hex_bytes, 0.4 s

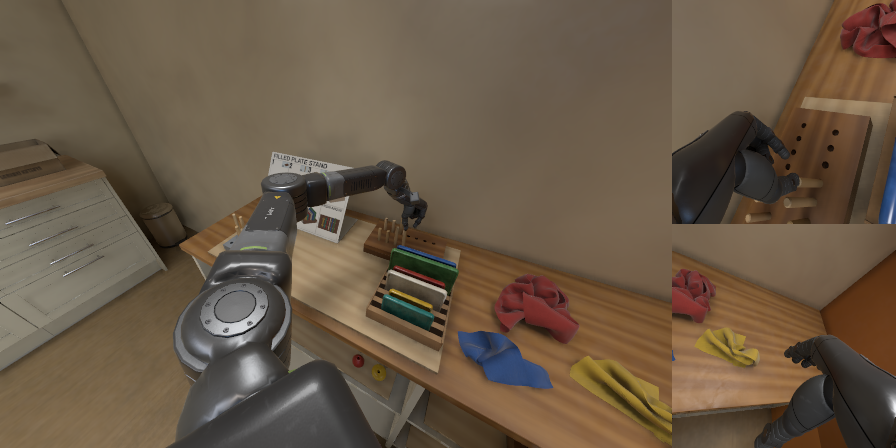R 529 299 2, 0 100 0, 86 0 51, 96, tips 15 -12 123, 21 106 124, 4 106 125, -13 107 122, -28 104 102. L 248 461 612, 0 100 0, -94 0 -35, 10, tips 15 -29 125, 15 -64 126, 6 -43 74, -10 -40 66, -22 -39 59. Base. Head 60 36. Camera 611, -1 59 81, 100 2 0

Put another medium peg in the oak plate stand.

81580E8038008008000008008008008008008008008008008008008008008008006FFB406E481481E7E3E2180F7AE7E9800800800800800800800800800800800800800800800800800
